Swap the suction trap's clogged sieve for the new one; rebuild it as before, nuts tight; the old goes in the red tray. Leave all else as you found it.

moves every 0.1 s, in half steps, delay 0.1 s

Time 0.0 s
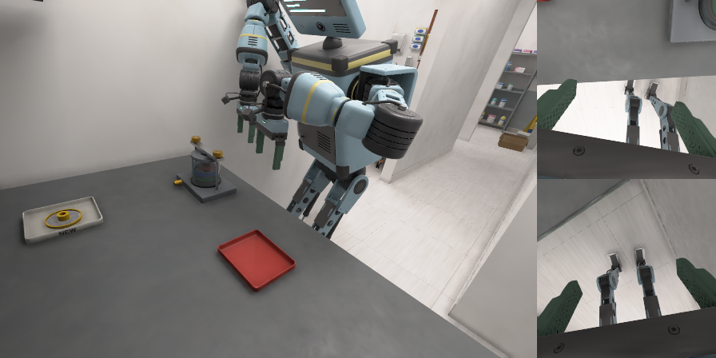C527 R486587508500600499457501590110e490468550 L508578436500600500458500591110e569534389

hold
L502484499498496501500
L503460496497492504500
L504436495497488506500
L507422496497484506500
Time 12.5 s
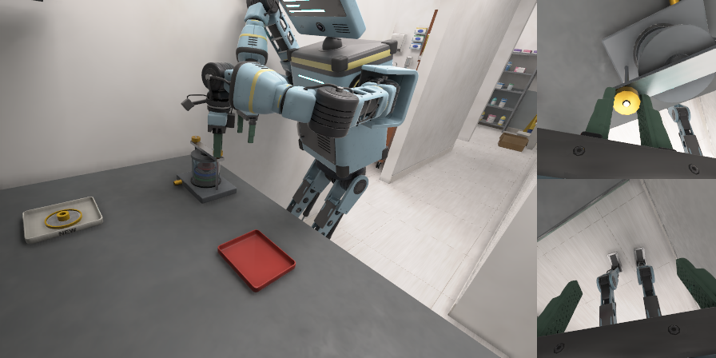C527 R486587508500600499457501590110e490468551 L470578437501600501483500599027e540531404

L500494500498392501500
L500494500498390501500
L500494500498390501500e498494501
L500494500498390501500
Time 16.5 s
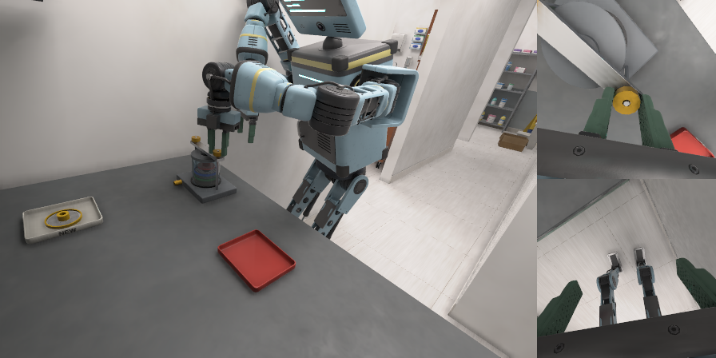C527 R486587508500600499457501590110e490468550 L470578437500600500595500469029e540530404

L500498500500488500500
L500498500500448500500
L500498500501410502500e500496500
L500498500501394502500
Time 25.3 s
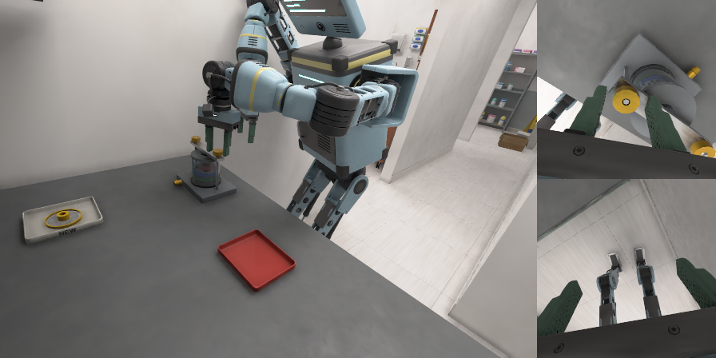C527 R486587508500600499457501590110e490468550 L470577437500600500414500551046e540530404

L500502500501618497500
L502500499502616499500e501496497
L500500500500616500500
L500500500500618500500
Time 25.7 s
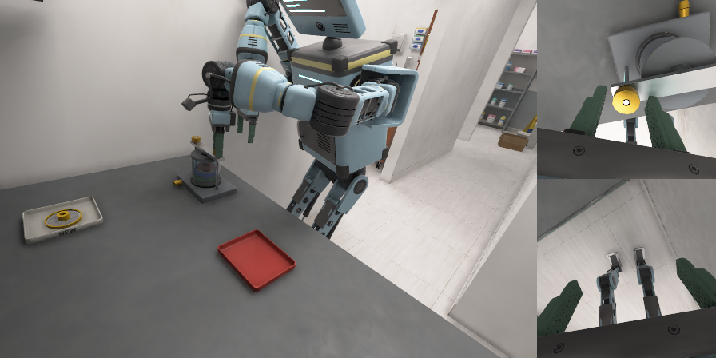C527 R486587508500600499457501590110e490468551 L471578437500600500496500600046e540530404

L500498500500616500500e500496500
L500502500499616498500
L500500500499616498500
L500500500500616500500e500496500
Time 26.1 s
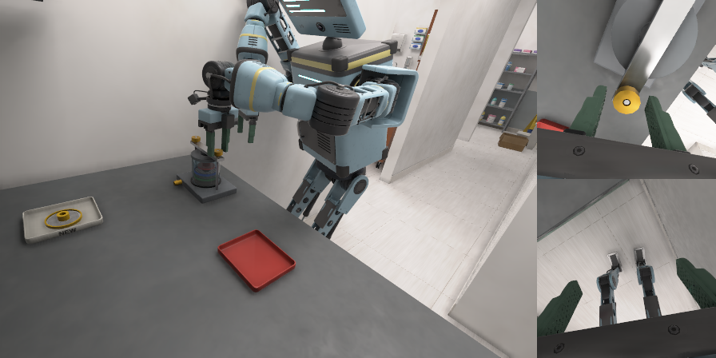C527 R486587508500600499457501590110e490468551 L470578437500600500567500574046e540529404

L500500500500616500500
L500500500500616500500
L500502500500600500500
L500500500500574500460
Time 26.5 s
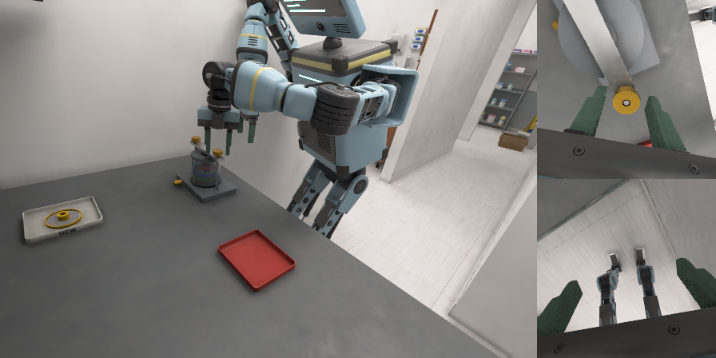C527 R486587508500600499457501590110e490468550 L470578437500600500600500496046e540529404

L500500500499542498460
L500500500500516500460e500492500
hold
hold
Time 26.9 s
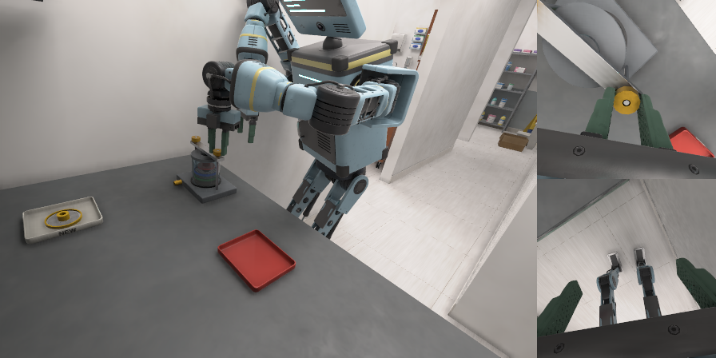C527 R486587508500600499457501590110e490468550 L471578437500600500595500469027e540529404

L500500500500470500500
L500500500500426500500
L500500500500398500500
L500500500500392500500e500498500
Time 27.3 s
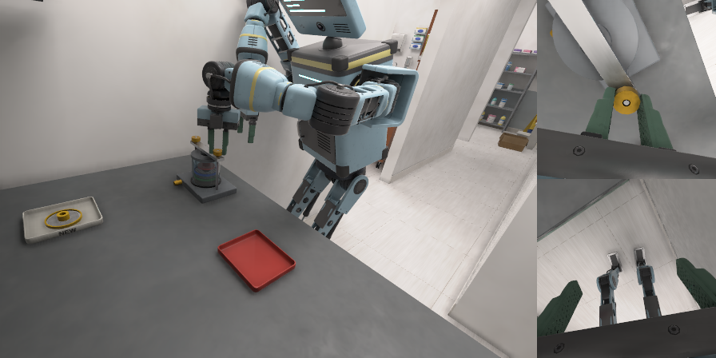C527 R486587508500600499457501590110e490468550 L471578437500600500600500506027e540529404

L500498500501390502500
L500498500499388503500
L500498500498390501500
L500498500498392501500e500496500
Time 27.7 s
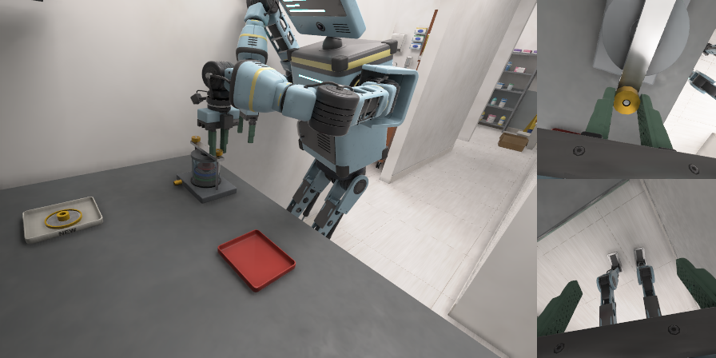C527 R486587508500600499457501590110e490468550 L470578437500600500562500578027e540530404

L500498500498390501500
L500498500498390501500
L500496500498390501500e502498499
L500496500498388501500
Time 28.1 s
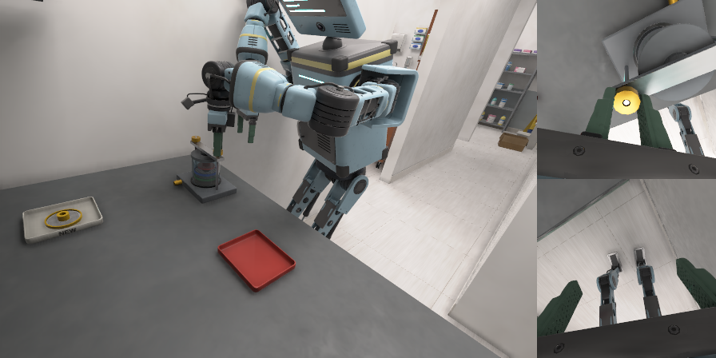C527 R486587508500600499457501590110e490468550 L470578437501600500485500599027e540530404

L500496500498388501500
L500496500498390501500e500496500
L500496500498392501500
L500496500498392501500
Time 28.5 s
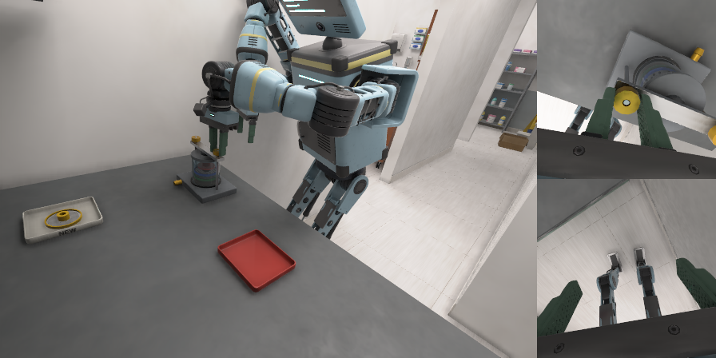C527 R486587508500600499457501590110e490468551 L470577437500600501411500545027e540530404

L500494500498390501500
L500494500498390501500e498494501
L500494500498388501500
L500494500498390501500
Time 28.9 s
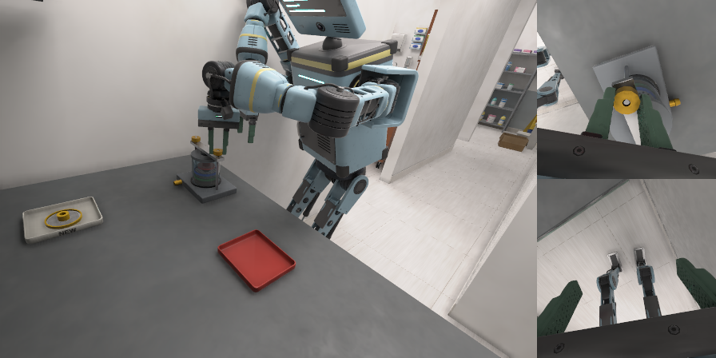C527 R486587508500600499457501590110e490468551 L471577437500600500403500474027e540530404

L500494500498420501500
L500494500498464501500
hold
hold
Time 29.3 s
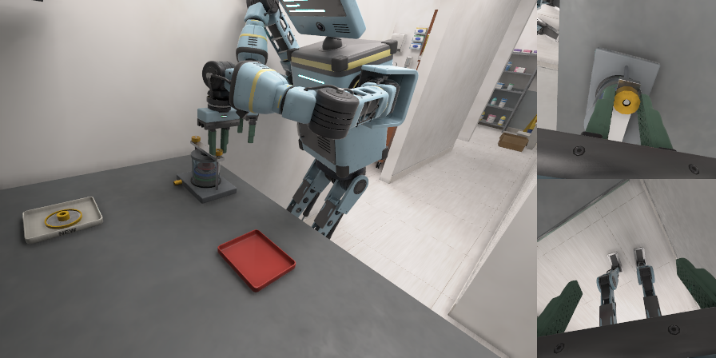C527 R486587508500600499457501590110e490468551 L471577437500600500426500433027e540531404

L500494500498500501510
L500494500498500501508
L500500500499500498500
L500504500
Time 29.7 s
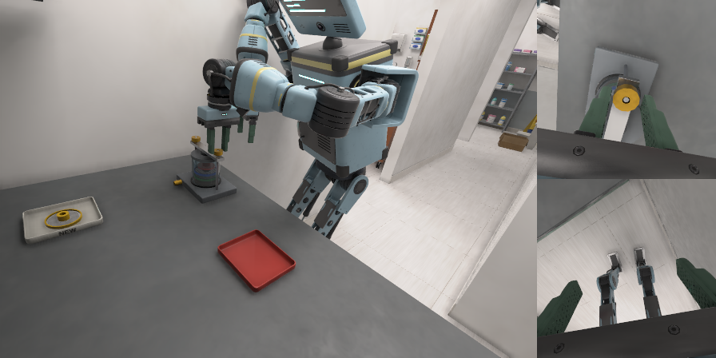C527 R486587508500600499457501590110e490468551 L470576437499600500426500433035e540531404

L500502500500510500511
L502502499500554500500e502494499
L502502499500596500500
L500500500500612500500
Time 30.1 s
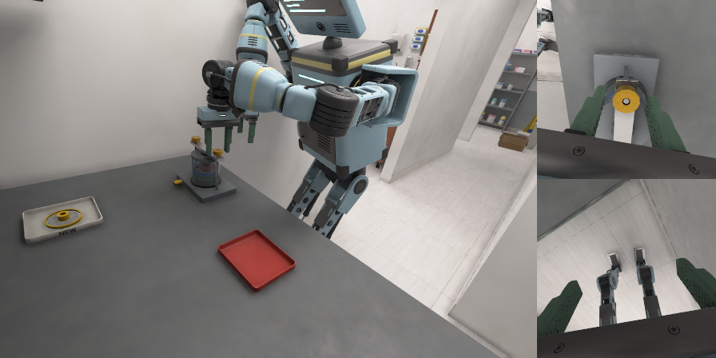C527 R486587508500600499457501590110e490468550 L470577437500600500410500456046e540530404

L500502500499616498500e500498500
L500500500499616498500
L500500500500618500500
L500502500500618500500e500496500
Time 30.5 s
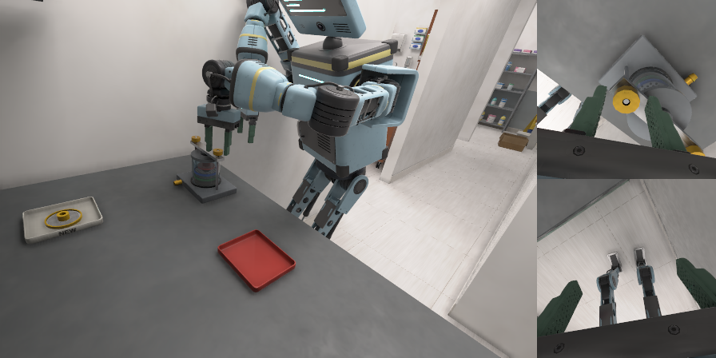C527 R486587508500600499457501590110e490468550 L470577437500600500409500541046e540530404

L500500500499616498500
L500498500499616498500
L500502500502614499500
L500502500500616500500e501496497
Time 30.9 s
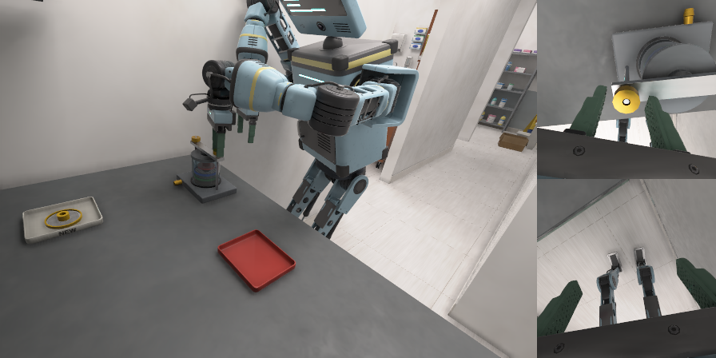C527 R486587508500600499457501590110e490468550 L470577437500600500474500597046e540530404

L500500500500616500500
L500500500499616498500
L500498500499616498500
L500502500500616500500e500496500
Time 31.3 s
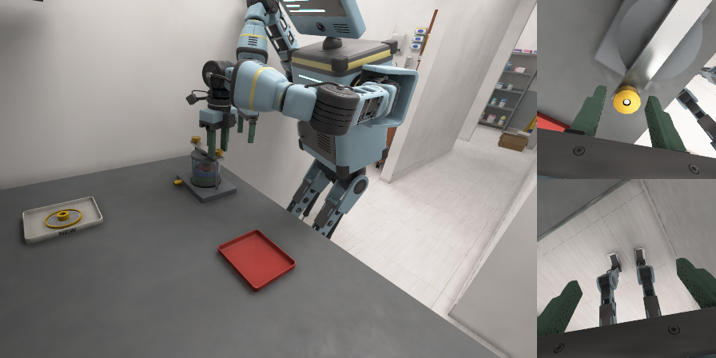C527 R486587508500600499457501590110e490468550 L470577437500600500559500581046e540530404

L500502500500608500500
L500500500500578500500
L500500500500544500460
L500500500500518500460
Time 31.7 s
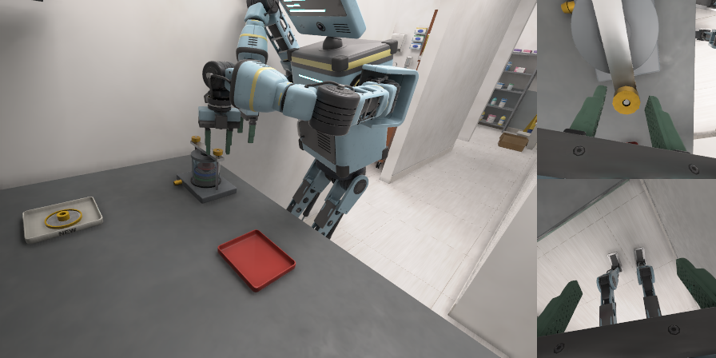C527 R486587508500600499457501590110e490468550 L471578437500600500597500526045e540529404

L500500500500504500462
hold
L500500500500490500500
L500500500500448500500
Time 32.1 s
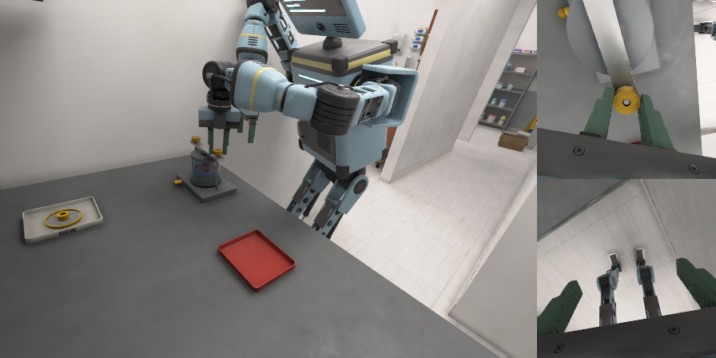C527 R486587508500600499457501590110e490468550 L471577437500600500598500522029e540529404

L500498500500408500500e500496500
L500498500500394500500
L500498500500392500500
L500498500500390500500e500498500
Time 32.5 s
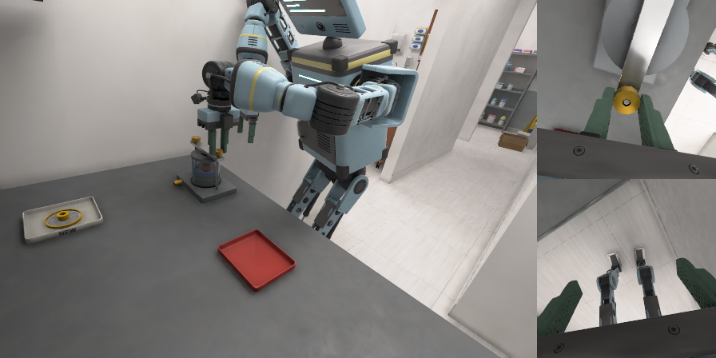C527 R486587508500600499457501590110e490468550 L471577437500600500563500577029e540529404

L500498500499390503500
L500496500499392503500
L500496500500390500500e500498500
L500496500500390500500
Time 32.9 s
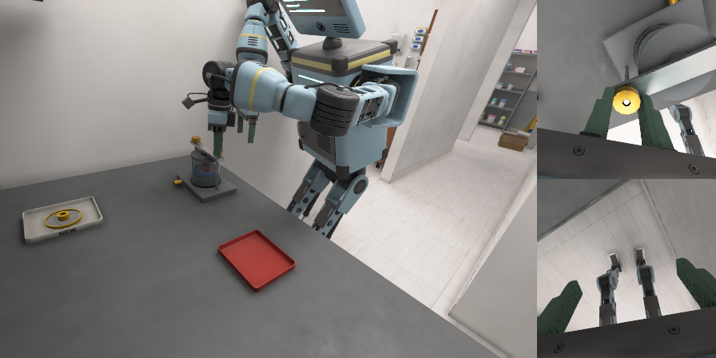C527 R486587508500600499457501590110e490468550 L471577437500600500485500599029e540530404

L500496500498392501500
L500496500498390501500e500498500
L500494500499390503500
L499494498499392503500
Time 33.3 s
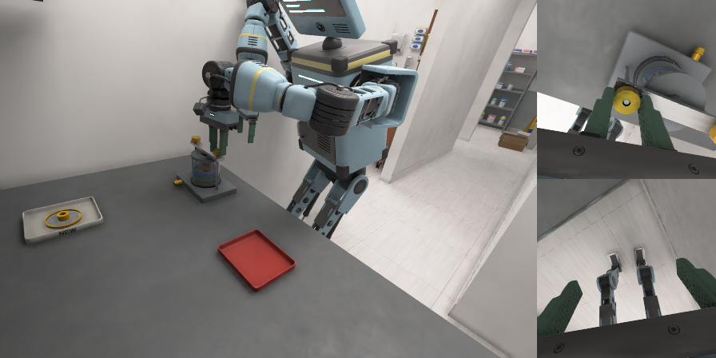C527 R486587508500600499457501590110e490468551 L471577437500600500411500546029e540530404

L499494498500390500500e500496500
L500494500501390502500
L500494500499400503500
L502500499500440500500
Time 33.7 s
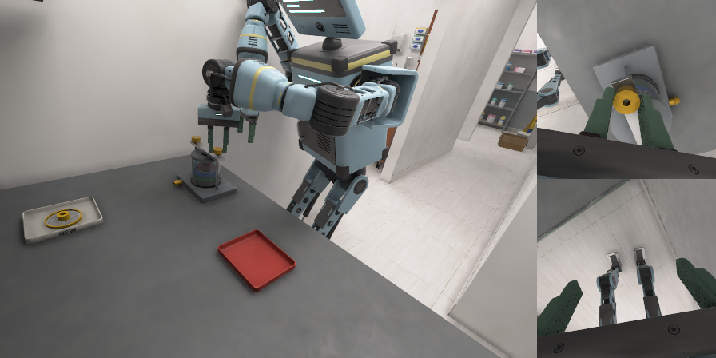C527 R486587508500600499457501590110e490468551 L471576437500600500405500468029e540530404

hold
hold
L500498500
L500482500
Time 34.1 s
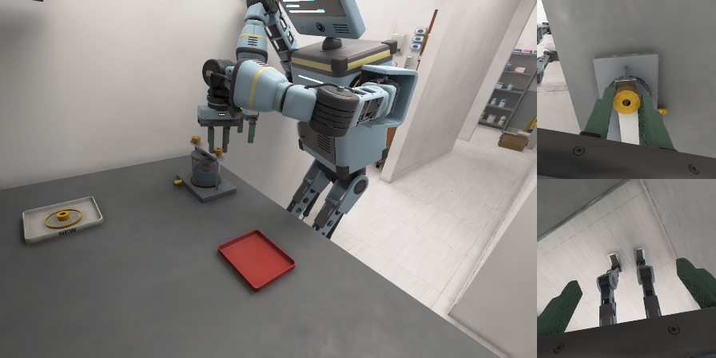C527 R486587508500600499457501590110e490468551 L471576437500600500408500460029e540530404

L501462497
L510458488500506500500
L523468474500514500500
L537492455500526500500e543492470
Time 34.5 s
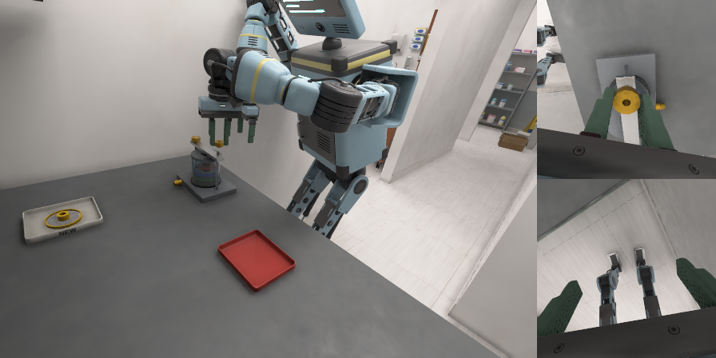C527 R486587508500600499457501590110e490468551 L472569435500600500407500464029e540528403

L548514441499540498500e557502463
L557528429499552498500e569512459
L562536424501562497500e578518459
L563534422502570499500e581514461
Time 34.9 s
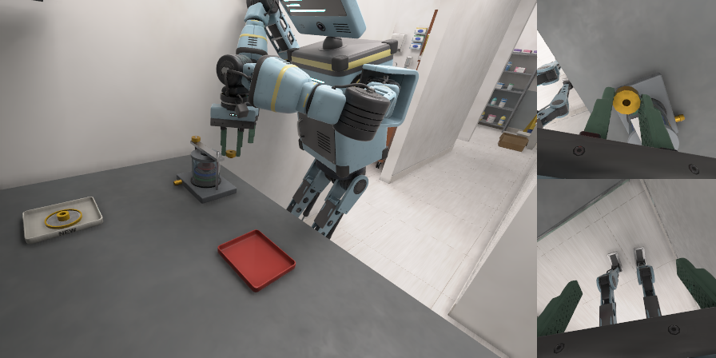C527 R486587508500600499457501590110e490468550 L483573422500600500400500496029e552528396

L564536421500576500500
L564536423499582498500
L563532422499586498500
L564536421500588500500
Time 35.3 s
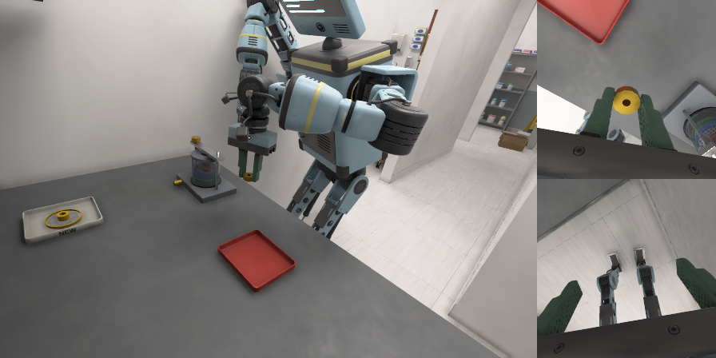C527 R486587508500600499457501590110e490468551 L497581405500600500415500553029e570531389

L566536420500590500500
L564536421499590498500e569500493
L563534422499586498500e566496497
L563534422500582500500
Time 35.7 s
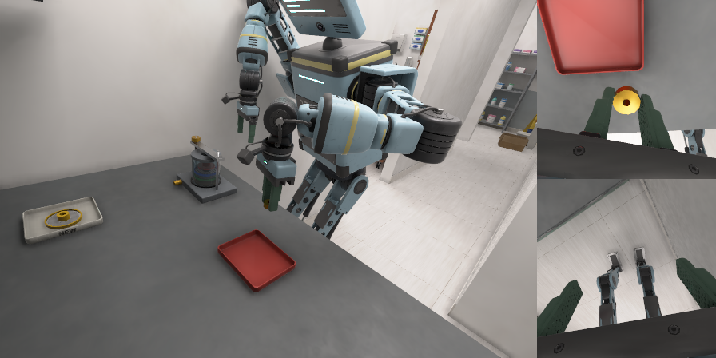C527 R486587508500600499457501590110e490468551 L513590385500600500474500597029e591533386

L564536423499580498500
L563534422499574498500
L563534422500566500500
L561538427500556500500
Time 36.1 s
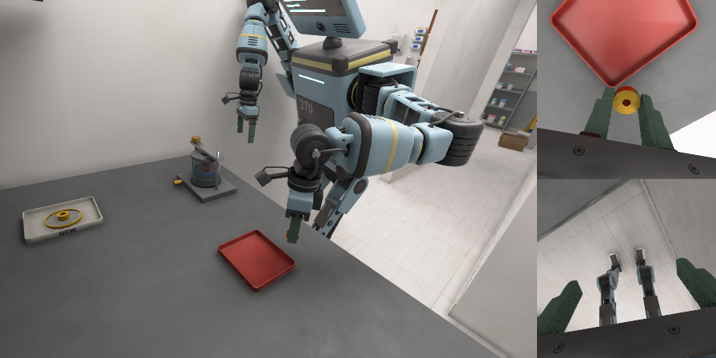C527 R486587508500600499457501590110e490468550 L528598367500600500529500596029e602533387

L556542434500546500500
L538548453500530500500
L518552475499514498500
L506544490499506498500
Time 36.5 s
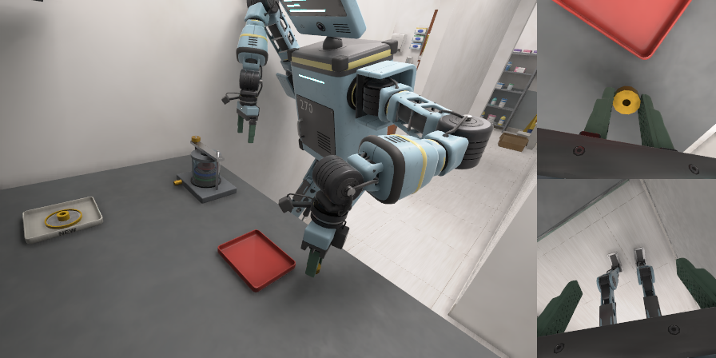C527 R486587508500600499457501590110e490468550 L536607357500600500550500587029e606534387

L502530499
L501516502
hold
hold
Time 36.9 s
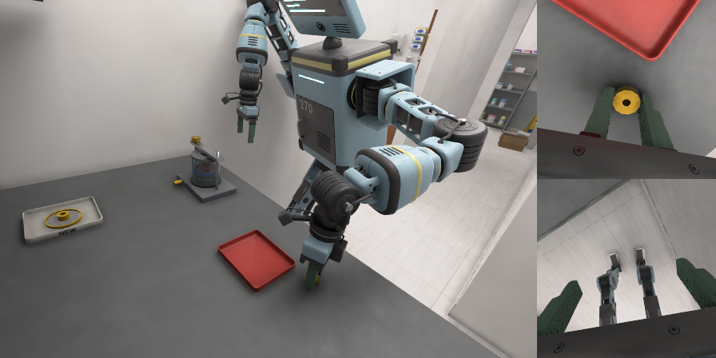C527 R486587508500600499457501590110e490468550 L537613357500600500551500586029e604536387

hold
hold
L500498500500502500513
hold
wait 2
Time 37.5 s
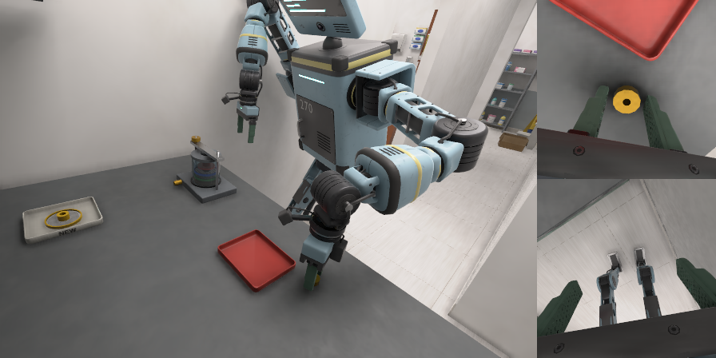C527 R486587508500600499457501590110e490468550 L537612357500600500552500585042e604536387

L500496500
L498472501
L493448508500502500500
L479442525500510500500
L463446545500520500500e489484497
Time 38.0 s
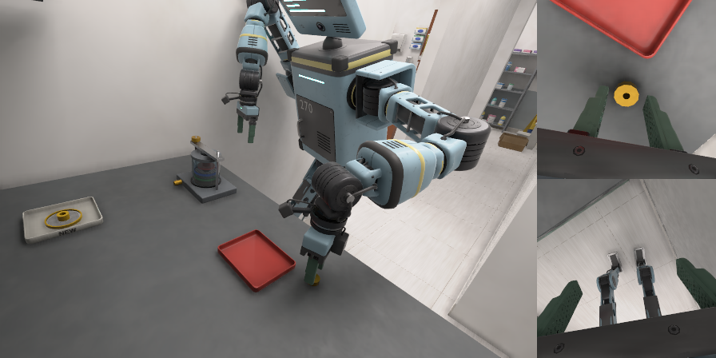C527 R486587508500600499457501590110e490468550 L536607357500600500553500585042e605535387

L448456564500532500500
L439462573500540500500
L436464577500548500500
L436466577500552500500
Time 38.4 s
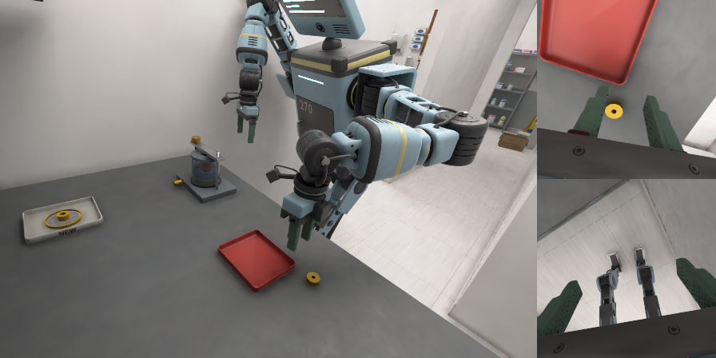C527 R486587508500600499457501590110e490468551 L525596370500600499570500571042e601533386

L436466577502556499500
L435466578502560499500
L436466577500564500500
L436466577500566500500e436490507
